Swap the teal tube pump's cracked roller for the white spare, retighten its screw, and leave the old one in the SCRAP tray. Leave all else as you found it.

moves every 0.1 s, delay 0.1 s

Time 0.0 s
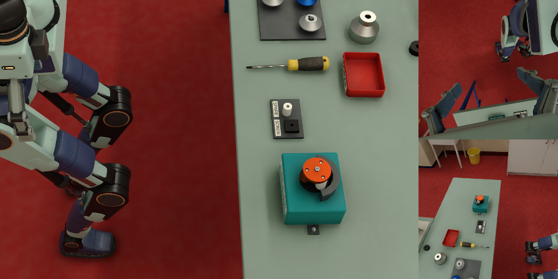C558 R424704397495600500492499600138e378608464

hold
B505497497
B516490491
B529482484
B538476479
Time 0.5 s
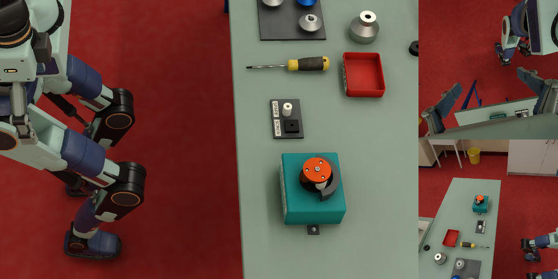C558 R427704394496600500494500600138e381608463

B539475478
B533479481
B521486488
hold
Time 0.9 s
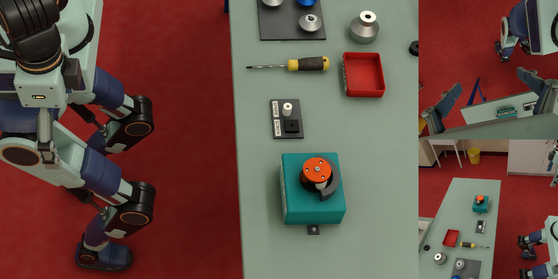C558 R440704382495600501500499600138e399608454

hold
hold
hold
hold
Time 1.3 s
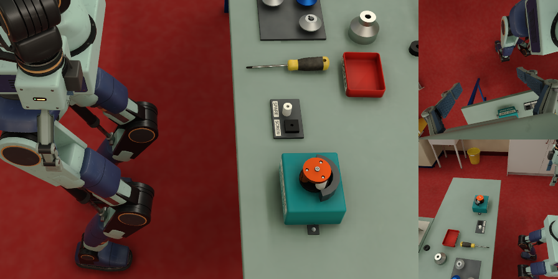C558 R439704383495600501500499600138e398608454

hold
R500493500500500498500
R502488501499499497460
R507490506499494497460
R516497513500489498460
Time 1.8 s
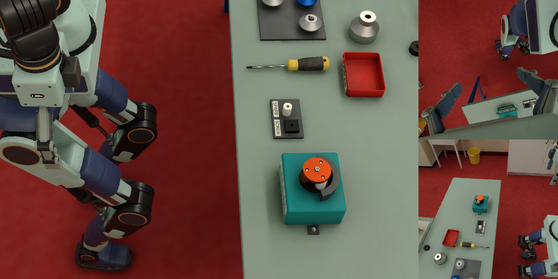C558 R440701383498600500499500600136e393610455

R526506521501481499460
R534513528501475499460
R538516531500472499460
R539517532500471500468
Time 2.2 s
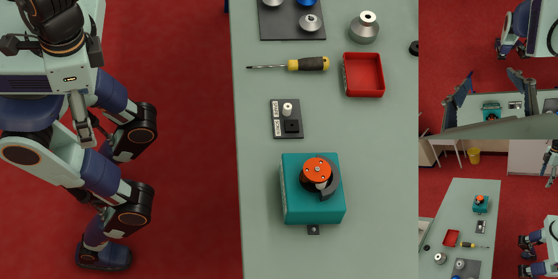C558 R450703391500600500473500596092e392610453

R539517532500471500500
R540517532501471499500
R540517533501470499500
R540517532501470499500
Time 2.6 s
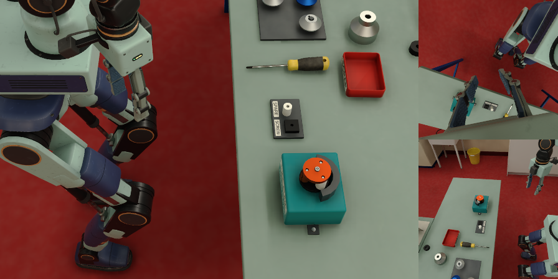C558 R467711406499600500434500575060e398609448

R540517532501471499500
R540517532501471499500
R540517532501471499500
R540516531501471499500
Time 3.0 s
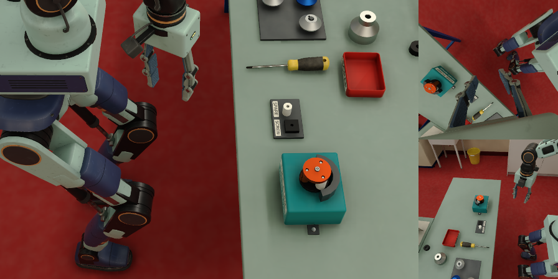C558 R485718420499600500408499539060e414606449

R540516531500471498500
R541516531500471498500
R541516531501471499500
R542517531501471499500
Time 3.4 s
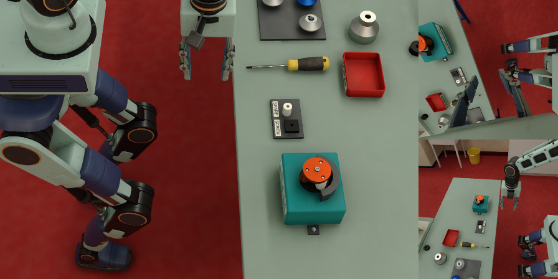C558 R504727436499600499401499490060e442607469

R541517531501471499500e539515526
R541517531501470499500e535516522
R541517532501470499500e533516517
R541517531501471499500e530516513
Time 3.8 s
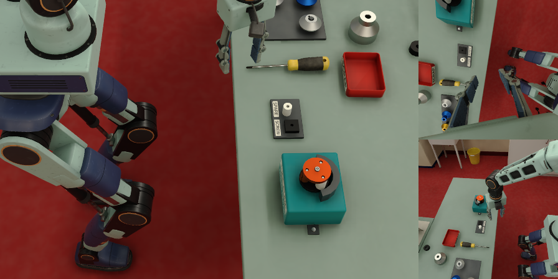C558 R522734450499600500415499447060e459614480

R541517531501471498500e530518512
R541517531501471499500e528518506
R542516532501471499500e529517496
R542517532501471499500e529517488
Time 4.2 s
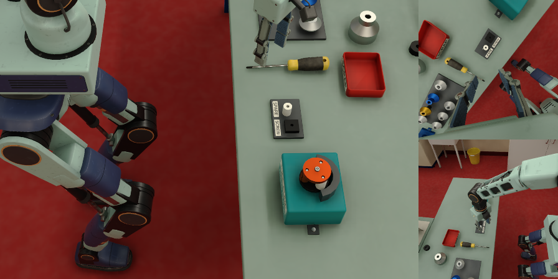C558 R539742465499600500446499416060e472623482

R541517531501471498500e529519486
R540517530501471498500e530521484
R537517528500474499500e530523480
R532517523500479499500e527523477
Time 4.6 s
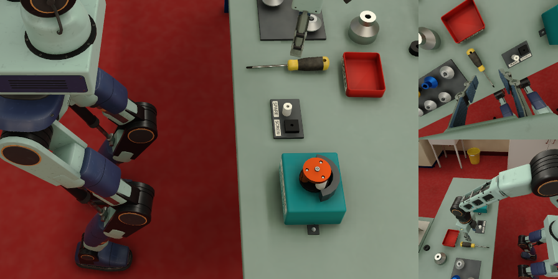C558 R554749477499600500482500402060e482629478

R520517513501487499500e520518480
R508516504501495499500e511510486
R502510500
R501503500501500499500
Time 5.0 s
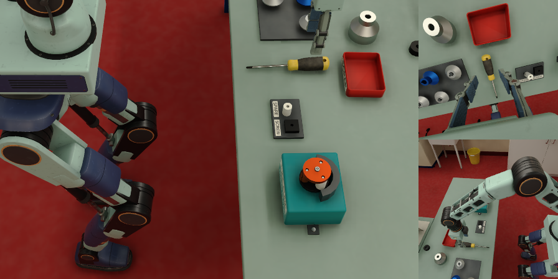C558 R563756484499600499503499400060e491638471

hold
hold
hold
R500503499500500502495
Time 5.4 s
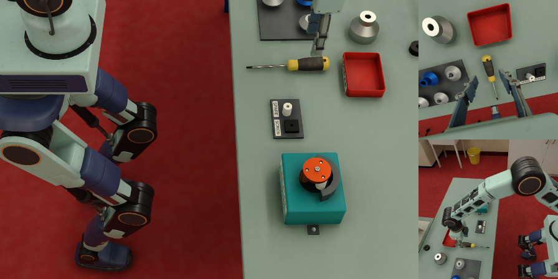C558 R563757484500600500503500400060e492638470

R501507499500500504500e509511495
R503514500500501508500e518524492
R504520499499501511500e525536491
R505526499499500514500e528547492
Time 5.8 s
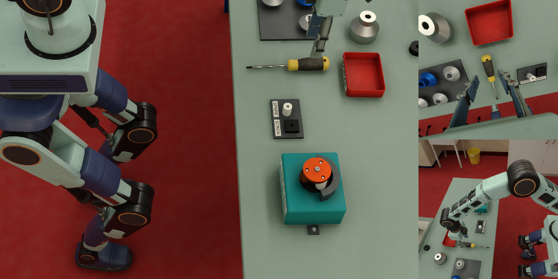C558 R564760484493600500503500400055e496643468

R504528499500500514500
R502526499500501512500
R501522501500500509500
R501517501
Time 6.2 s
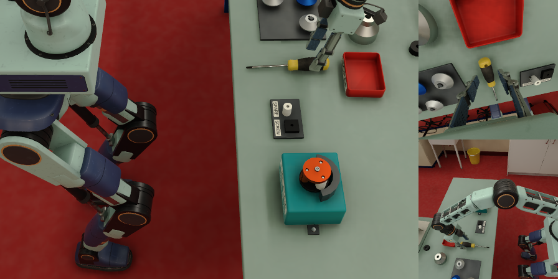C558 R565771483473596500502500400055e507665467

R501513500500500501500
R500506499
R500502500
hold
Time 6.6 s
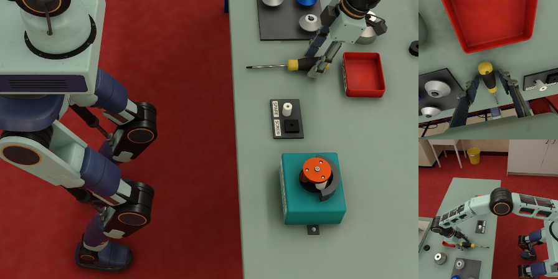C558 R566777483469595499502500400055e509673467

R500500500500500500460
R500500500500500500460
R500500500500500500460
R500500500500500500460
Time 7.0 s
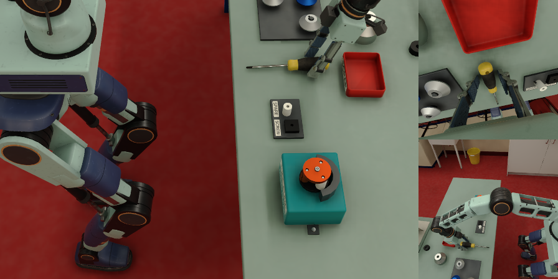C558 R565777483469595499502500400043e509673468

R500500500500500500463
hold
hold
hold
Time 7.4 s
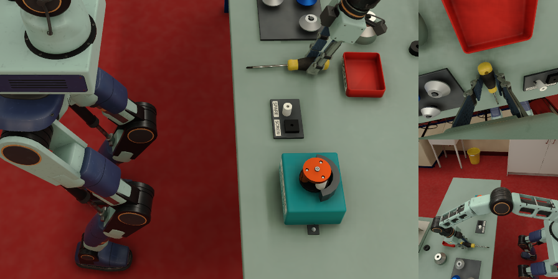C558 R565777483469595499502500400032e509673468

R500494497500502499500
R499486492500506498500
R498473484500511496500
R497465476499516495500
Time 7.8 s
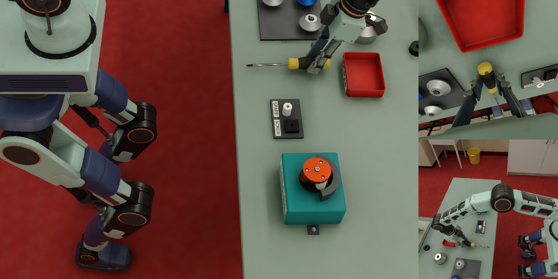C558 R565773481471596501496500400032e508669466

R494464467499522495500
R490467460499526495500
R486474456498529496500
R482479454498531497500
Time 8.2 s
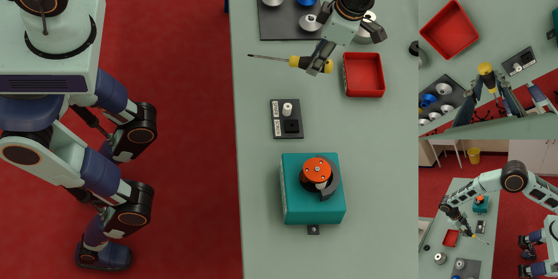C558 R561757463483598509456500410032e497645454

R477486456498532498500
R472489457498533499500e474472490
R467490460497535499500
R463489464497535499500
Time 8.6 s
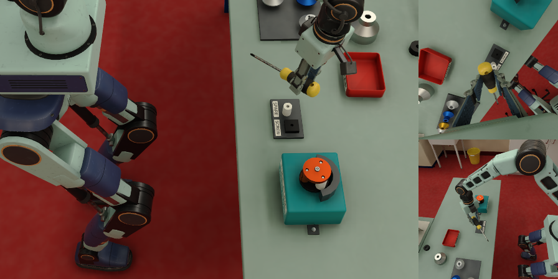C558 R551752446491599513422501438032e488635449

R458489470497536500500
R455489475497538501500
R453489483497539501500
R451489490496540501500
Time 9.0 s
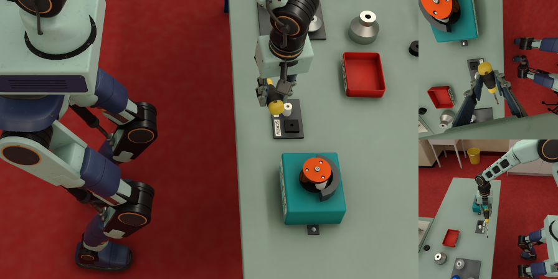C558 R530747433500599511400501498032e469619449

R448488499496543502500
R450487508496544503500
R454487518497546504500
R458487526497547504500
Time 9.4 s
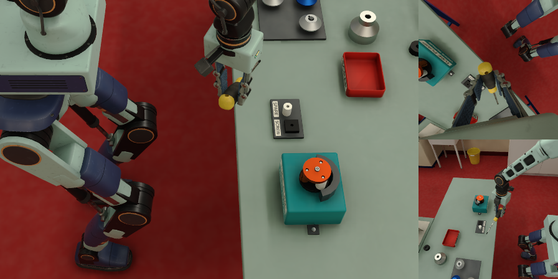C558 R508742435504600504421500561032e449609457

R468488532497546504500
R478488536498544504500
R488488539499545505500
R498488542500546505500
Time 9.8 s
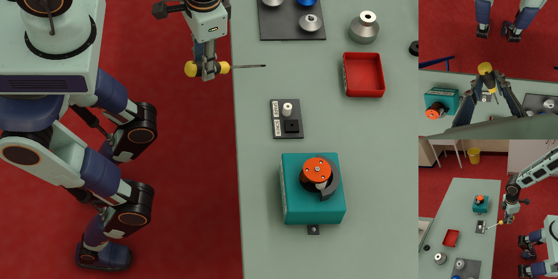C558 R497736451500600500478500598032e435606462

R508487544500548505500
R520485542501550505500
R531483535503549506500
R541482523505547507500
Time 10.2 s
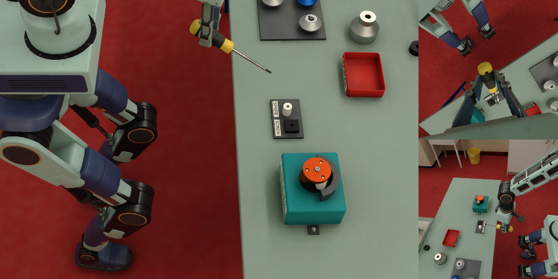C558 R505730469492600504549501587032e441607465

R547480509507543507500
R548479494510538507500
R542479480512530507500
R536479469514523507500
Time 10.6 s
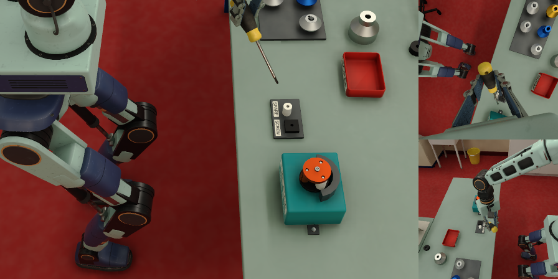C558 R524721467487596524588501547032e457612465

R532479463515518506500
R528481458516515505500
R524482456517513504500
R522484454517512503500
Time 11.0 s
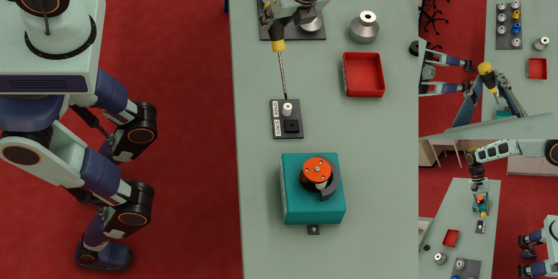C558 R536713452487588546596501527032e469618458

R520486452516511503500
R518487452516511502500
R517489452517512501500
R515490451517512501500
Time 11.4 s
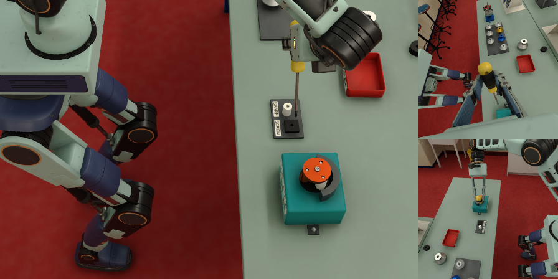C558 R544707432493573568600500510032e482631440

R513492451516511500500
R511494451516511499500e496543441
R508496455515511499500e488543441
R504497463513509499500e484538452
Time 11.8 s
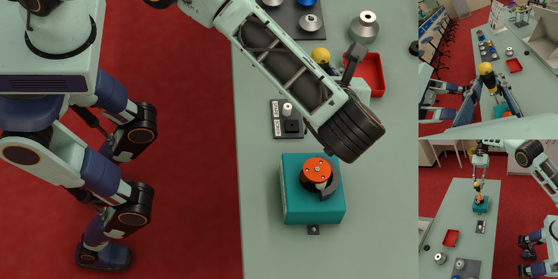C558 R549703411505555584600501494032e485649416

R503498474510506498500e484533464
R503499477508506498500e484533466
R503505477507506499500e486537472
R502513480506505499500e491539478
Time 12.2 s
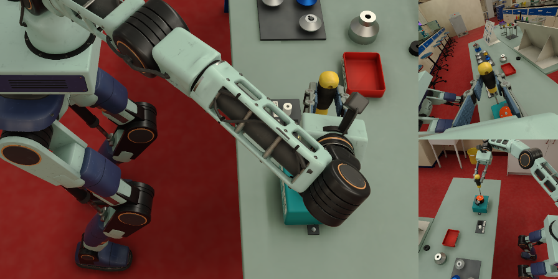C558 R550703398514542590599501484032e478666398

R502519486505503499500e494534486
R501520494e497520494
R500515500e498507499
Re498501500
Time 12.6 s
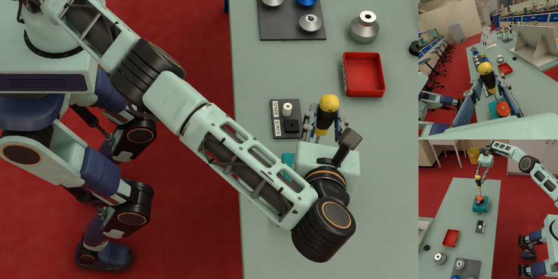C558 R551711393518536591598501480032e476680391

R500500500
hold
R501500501500500499500
hold
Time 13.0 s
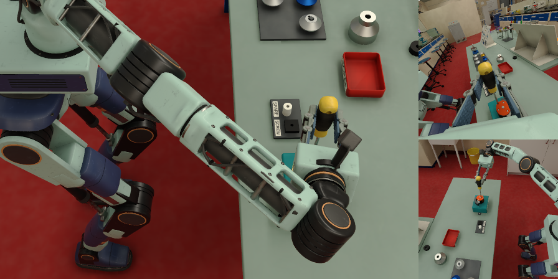C558 R551711393518537591598501480032e476680391

hold
hold
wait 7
R501500500e502510499
R502500497e503519499
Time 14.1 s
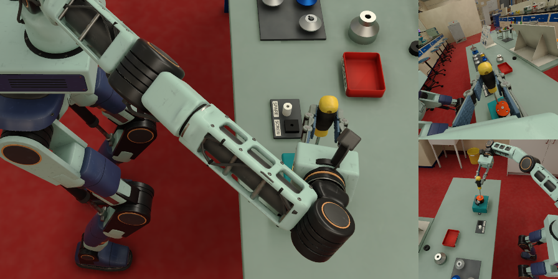C558 R551711393519537591598500480032e475679391

R502501496e503517500
R500500497e501506500
hold
hold
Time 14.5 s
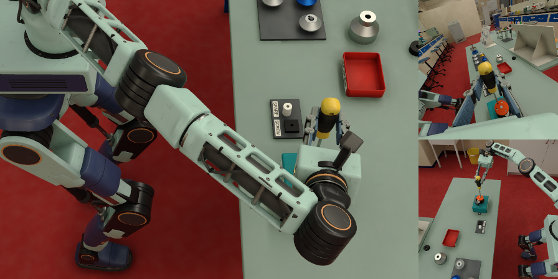C558 R552711392519536591598500480032e476685391

R500499499500505500500
R500499499500510500500
R498497498500514500500
R499498499500516500500
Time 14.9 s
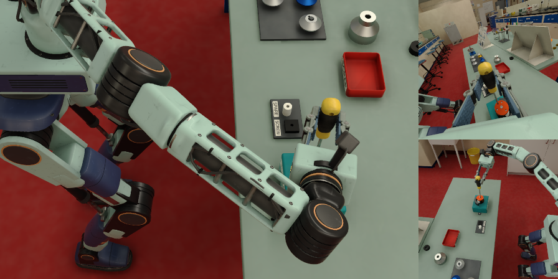C558 R552711392527536589596500471032e463673385

R499498499499516500500
R499499498499513500500
R500499499500508500500
hold
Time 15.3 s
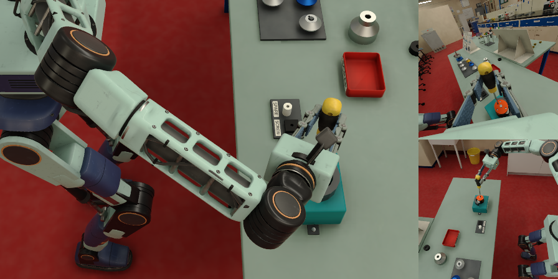C558 R551711392544537582588500453032e451663383

hold
hold
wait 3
R502504496
R504508493
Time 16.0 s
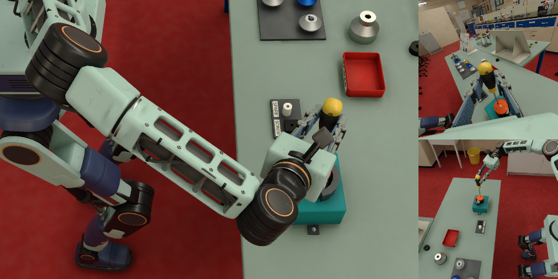C558 R552711391546536581587500451032e450663382

R503508495
R501505500
R501504502
R501504501
